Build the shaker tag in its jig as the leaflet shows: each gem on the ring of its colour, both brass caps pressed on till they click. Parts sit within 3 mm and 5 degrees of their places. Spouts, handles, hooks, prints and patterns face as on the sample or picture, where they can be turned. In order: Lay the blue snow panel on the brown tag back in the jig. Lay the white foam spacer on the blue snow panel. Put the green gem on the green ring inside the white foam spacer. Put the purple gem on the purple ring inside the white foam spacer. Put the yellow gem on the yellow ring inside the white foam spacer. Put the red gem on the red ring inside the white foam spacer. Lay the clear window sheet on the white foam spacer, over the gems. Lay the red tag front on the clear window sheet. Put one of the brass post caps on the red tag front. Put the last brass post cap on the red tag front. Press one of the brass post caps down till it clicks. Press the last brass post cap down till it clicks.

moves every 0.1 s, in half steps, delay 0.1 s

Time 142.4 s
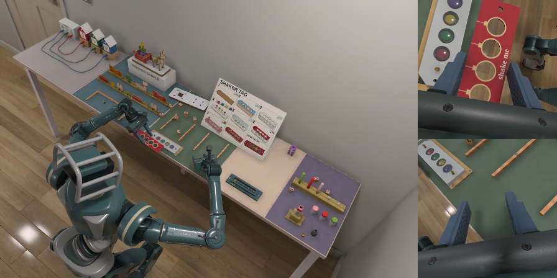C551 R520861503475558578595499531045e534852392 L450869535550579464442499418055e360865540

R584494432500530500497
R586496433500530500500
R586498433500530500497
R586500431500530500500
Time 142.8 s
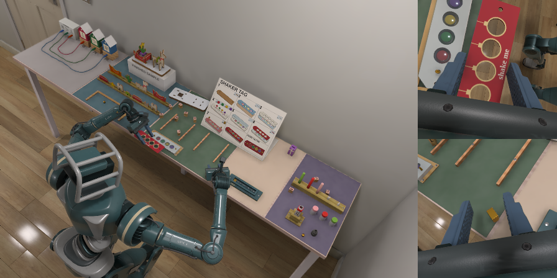C551 R538860488493558581600499509039e531848374 L451870536549579463441499419055e361865540

R586500431500530500497
R586500431500530500500
R586500431500530500497
R586500431500530500500
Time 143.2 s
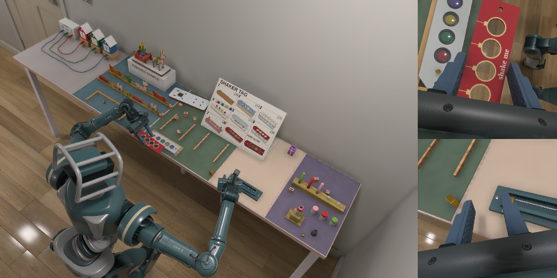C551 R557860473512557581599499486033e525842361 L451869536549579464442499419055e361865540

R586500429498530500497
R586504427498530500500
R584504428500530500497
R584506428500530500500
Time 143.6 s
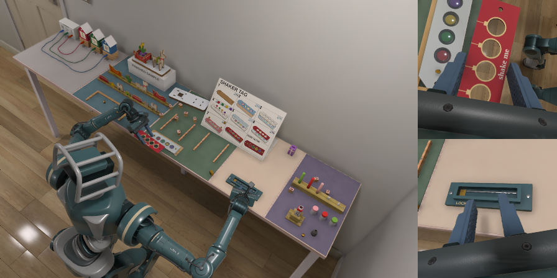C551 R576860457530558576593499464027e520838354 L451869536549579464442499419055e361865540

R584510428500530500500
R586512427500532498500e495498491
R584514428498530498500e496504496
R582514428500530500500
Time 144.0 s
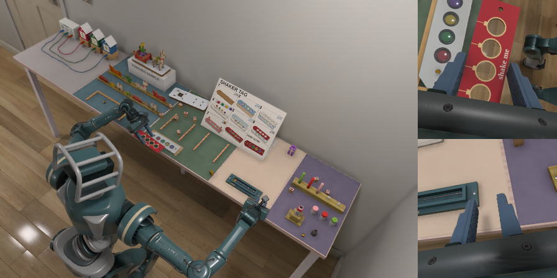C551 R595862441547557567583499444027e517836351 L451869536549579464442499419055e361865540

R582520426500530500500
R584520426500530500500
R582520428500530500500
R580518430500530500500
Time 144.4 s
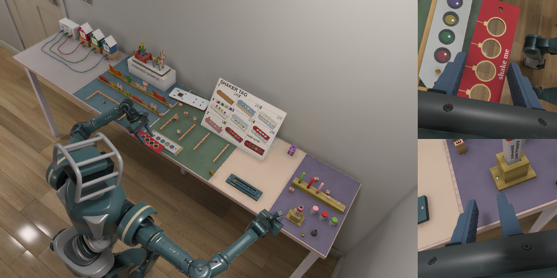C551 R613866425560557555568499427027e518837351 L451869536549579464442499419055e361865540

R578516430498530500500
R567516439498526500500
R554512449500520500500
R538508466500514498500
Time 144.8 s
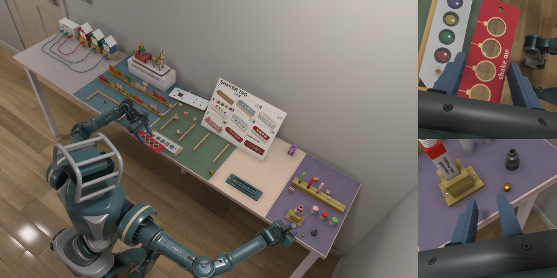C551 R629869410570558542552499414027e522840356 L451869536549579464442499419055e361865540

R524506478500510498500
R511502489
hold
R500500500
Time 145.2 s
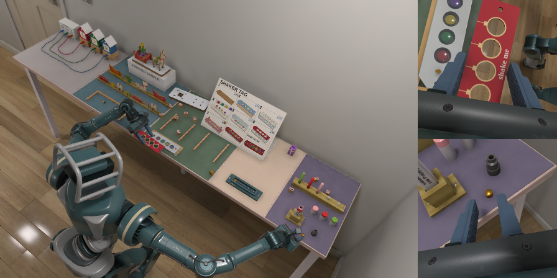C551 R633870406573557538547498412027e523842359 L451869536549579464442499419055e361865540

hold
L504500502
L521504508500498500500
L541508514
L558510520500496500500
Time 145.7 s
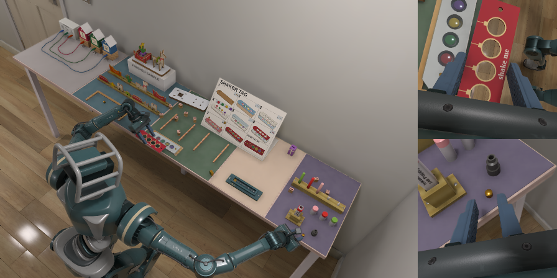C551 R633870406573557537547498412027e523842359 L454870537550579464442499418055e363865540

L568512525500494500500
L562512523500494500500
L550510517500494500500
L531512511
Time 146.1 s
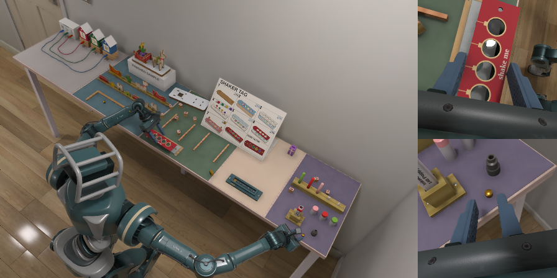C551 R633870406573557537547498412027e523842359 L467873541551579465445498416055e375864540

L515518508
L506520503
L502520500
L500518500
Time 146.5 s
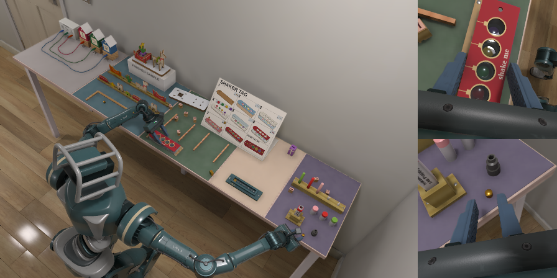C551 R633870406573557537547498412027e523842359 L471876543551579466446498416055e378864539

L498516500
hold
L500502500
hold
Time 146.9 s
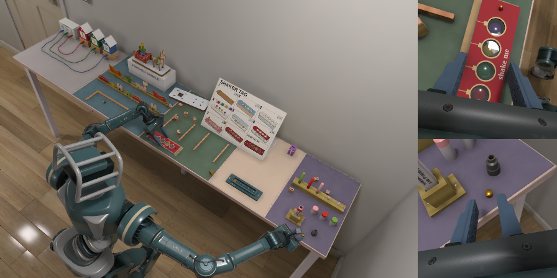C551 R633870406573557538547498412027e523842359 L470879543551579466446499416055e377866539

hold
L500500500500500500511
hold
hold
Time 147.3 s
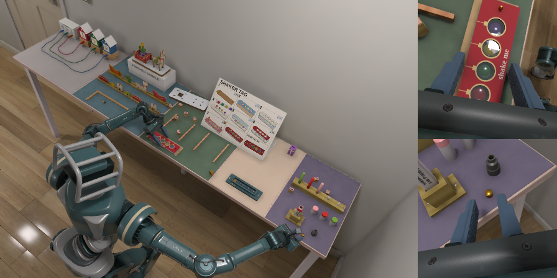C551 R633870406573557538547498412027e523842359 L470879543551579466446499416063e377866539

hold
L498488502500498500497
L495468506
L480462516500490498497
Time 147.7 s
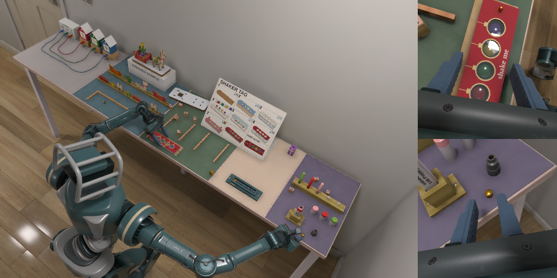C551 R633870406573557538547498412027e523842359 L470877543551579466447498415063e377865539

L456478532498478496500
L439494546497470494497
L432500553497466494500
L430500555499466494497e422518492
